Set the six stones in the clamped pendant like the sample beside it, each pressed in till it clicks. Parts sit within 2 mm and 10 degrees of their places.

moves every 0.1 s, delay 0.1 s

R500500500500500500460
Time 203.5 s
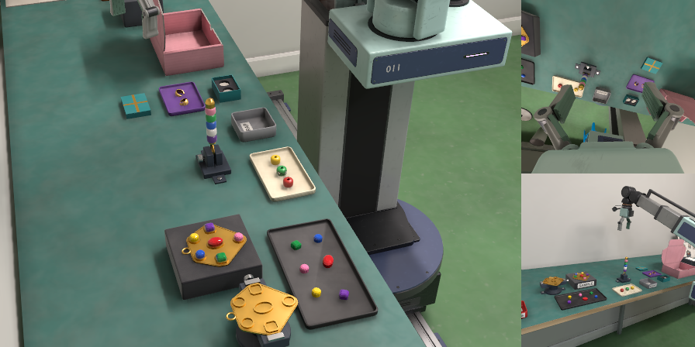C538 R445639535496600500437497578096e467592547

R506504496499498501460
R516511488497494503460
R530519479494489506460
R541527471492484508460
R548532467490481509474
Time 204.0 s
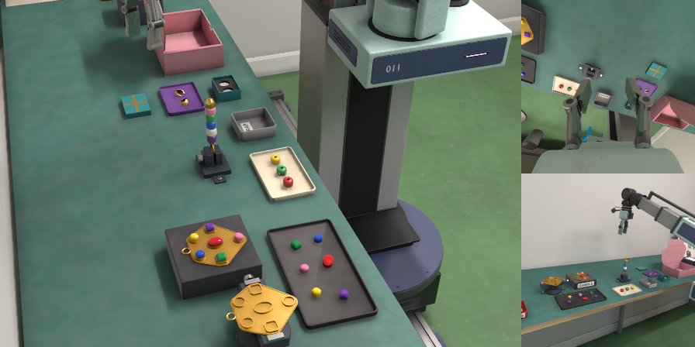C538 R453645529491599494429497571041e478597546

R551534464489480509500
R552535464488480508500
R552535464487480507500
R551536465487480506500
R551535465486480506500
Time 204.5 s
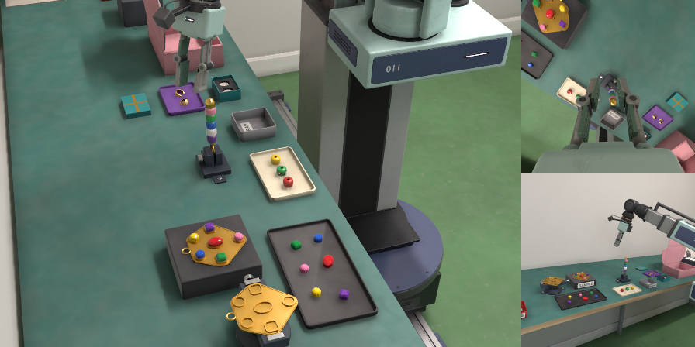C538 R475660514484595474412498547027e502613545

R550536465486480505500
R550536465485480504500
R550537466485480503500
R550537466485480503500
R549538466485480502500
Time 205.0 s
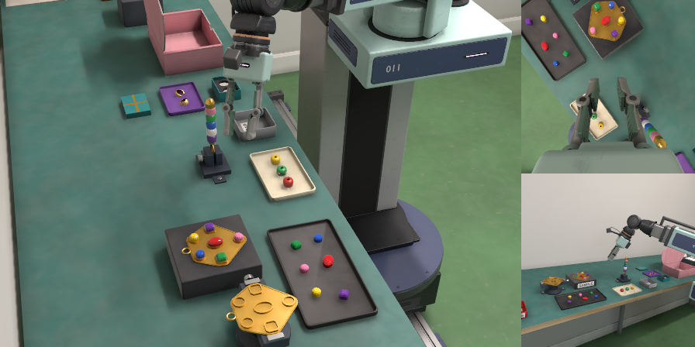C538 R496675499489587451402499520027e519630546

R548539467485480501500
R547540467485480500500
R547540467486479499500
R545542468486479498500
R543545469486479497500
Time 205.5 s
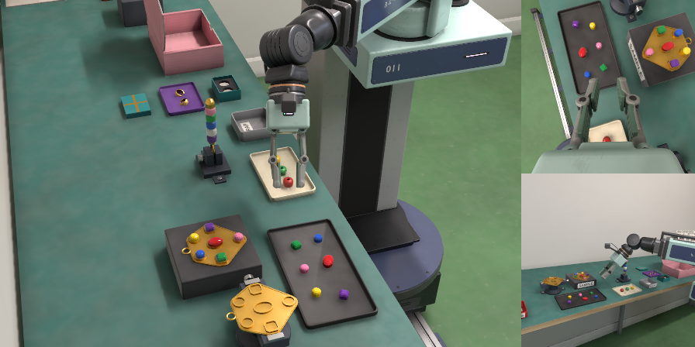C538 R517692485506574433400499491027e528649544

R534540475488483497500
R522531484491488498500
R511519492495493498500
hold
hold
